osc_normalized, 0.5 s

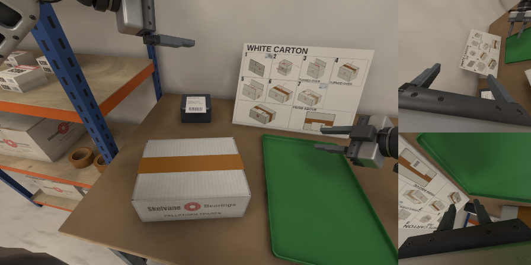R 558 -179 104, 51 63 -59, -84 21 -50, 42. L 477 184 395, 78 -57 -25, -40 -16 -90, 108. Base. Head 20 41. Camera 119 29 429, 71 26 -66, 34 -94 0

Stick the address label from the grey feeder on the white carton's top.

[0.069, 0.754, 0.037, -0.070, -0.407, 0.339, 0.31, 0.000, 0.000, 0.000, 0.000, 0.000, 0.000, -0.96, 0.000, 0.000, 0.000, 0.000, 0.000]
